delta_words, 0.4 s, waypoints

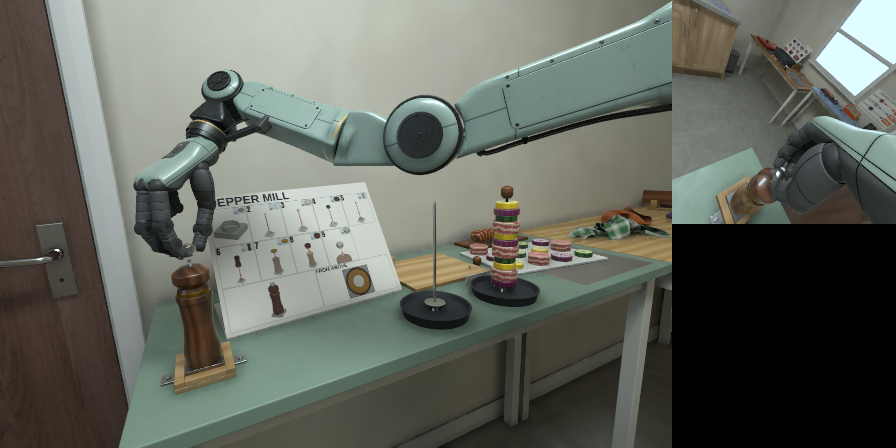R -236 110 485, 0 100 0, -60 0 -80, 16, tips 19 38 148, 31 73 150, 7 73 149, -13 51 68. Base. Camera 325, -1 19 98, 100 6 0

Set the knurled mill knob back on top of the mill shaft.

R down 8 tipaway 0 close 14t501512497i499493498m500495498r500500500 B500500500
